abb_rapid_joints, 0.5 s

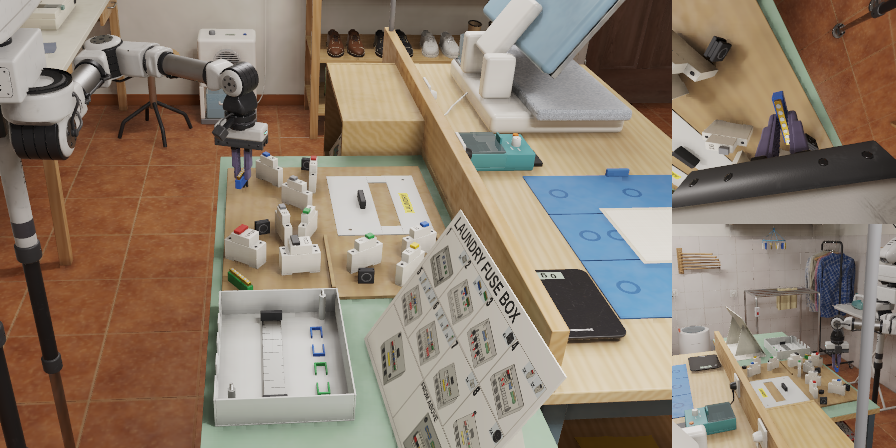R joints -85 95 85 122 84 91 71, 618 168 97, 1 1 -100, -95 30 -1, 13. Torso joints 652. Base. Camera 641 -1419 881, 11 86 -50, 99 -10 4
MoveAbsJ [-85.0,94.8,85.1,121.6,84.1,91.4,70.9], vmax, fine, tool0;
g_MoveTo 12.8;
Set_torso [652.2];
Set_base [0.0,0.0,0.0];

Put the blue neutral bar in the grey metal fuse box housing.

MoveAbsJ [-71.8,100.5,80.3,120.3,76.7,92.8,56.1], vmax, fine, tool0;
g_MoveTo 0.0;
Set_base [0.0,0.2,0.0];
